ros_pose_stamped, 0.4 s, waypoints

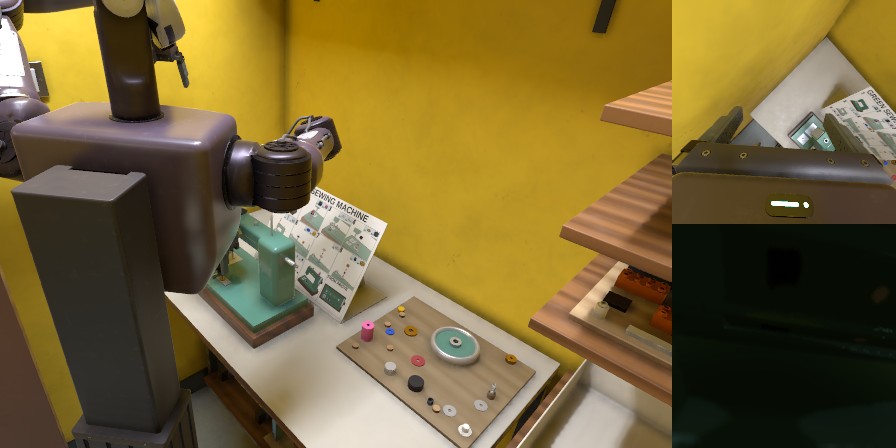R 382 16 105, 0 -1 -100, -45 -89 1, 22. L 601 216 553, 38 -1 -92, -1 -100 1, 110. Base. Camera -601 -372 822, 87 7 -48, 11 -99 6
right_pose: {position: {x: 0.3822, y: 0.0155, z: 0.1052}, orientation: {x: 0.973, y: -0.230, z: 0.002, w: 0.003}}
right_gripper: {position: 0.0222}
left_pose: {position: {x: 0.6013, y: 0.2156, z: 0.5535}, orientation: {x: 0.981, y: -0.002, z: 0.195, w: 0.005}}
left_gripper: {position: 0.1100}
base: {forward: 0.0000, left: 0.0000, turn_left: 0.000}

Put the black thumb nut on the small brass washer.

right_pose: {position: {x: 0.3820, y: 0.0155, z: 0.0935}, orientation: {x: 0.973, y: -0.229, z: 0.004, w: 0.001}}
right_gripper: {position: 0.0000}
left_pose: {position: {x: 0.6014, y: 0.2157, z: 0.5535}, orientation: {x: 0.981, y: -0.002, z: 0.195, w: 0.005}}
base: {forward: 0.0000, left: 0.0001, turn_left: 0.000}
